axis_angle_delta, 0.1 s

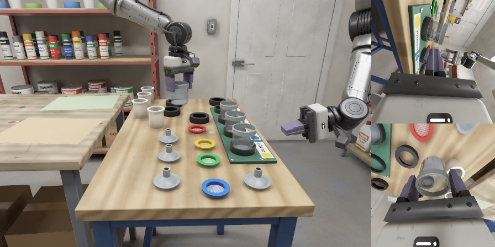R 27 -252 1012, 0 0 -100, 63 -78 0, 66. L 237 54 932, 0 -97 -25, 0 -25 97, 0. Base. Camera 870 -251 1210, -93 2 -37, 2 100 0

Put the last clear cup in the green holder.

right position: -3.3 4.4 -0.4; rotation: 0.45 0.81 0.38 0.1; gripper: 6.1
left position: 0.0 0.0 0.0; gripper: 0.0
base: 0.0 0.0 0.0
